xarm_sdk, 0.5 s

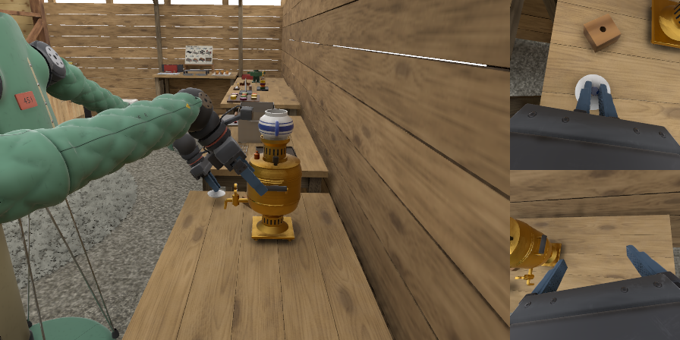R 723 -302 326, 63 7 -77, 11 -99 0, 110. L 645 261 67, 56 -14 -82, -24 -97 0, 14. Base. Camera 626 -1046 628, 12 93 -35, 99 -13 1
right.set_servo_cartesian([722.8, -301.6, 326.0, 179.9, -39.6, 6.4])
right.set_gripper_position(850)
left.set_servo_cartesian([645.3, 260.7, 66.6, -179.9, -35.1, -13.8])
left.set_gripper_position(111)
base.move(0.0, 0.0, 0.0)

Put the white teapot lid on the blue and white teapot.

right.set_servo_cartesian([722.8, -302.9, 326.1, 180.3, -40.2, 6.1])
left.set_servo_cartesian([675.6, 219.0, 178.4, -179.9, -35.0, -14.3])
left.set_gripper_position(3)
